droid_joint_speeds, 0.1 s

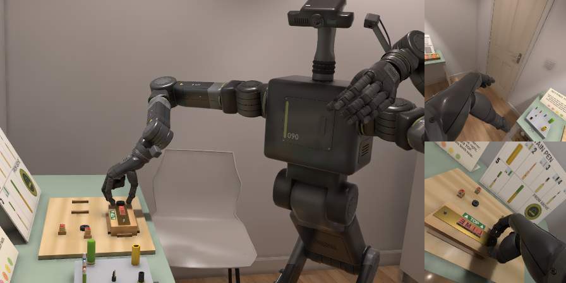R joints 75 85 -93 125 38 -72 93, 389 -426 841, -1 0 -100, 77 -64 -1, 30, tips 15 24 124, 24 70 126, 6 69 125, -10 41 61, -22 39 58. L joints 76 58 -27 125 64 -91 95, 467 225 1211, 43 -60 -68, -86 -50 -10, 96, tips 15 12 123, 21 -106 124, 4 -106 125, -13 -107 122, -28 -104 102. Torso joints 268. Camera 1345 561 1320, -80 -56 -21, -59 81 7

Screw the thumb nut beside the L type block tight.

[-0.14, 0.36, 0.05, -0.23, 0.56, 1.44, -1.97, 0.69, 0.000, 0.000, 0.000, 0.000, 0.000, 0.000, 0.000, 0.000, 0.000, 0.000, 0.000, 0.000, 0.000, 0.000, 0.000, 0.00, 0.00, 0.00, 0.00, 0.00, 0.00, 0.00, 0.00, 0.000, 0.000, 0.000, 0.000, 0.000, 0.000, 0.000, 0.000, 0.000, 0.000, 0.000, 0.000, 0.000, 0.000, 0.000, 0.000]
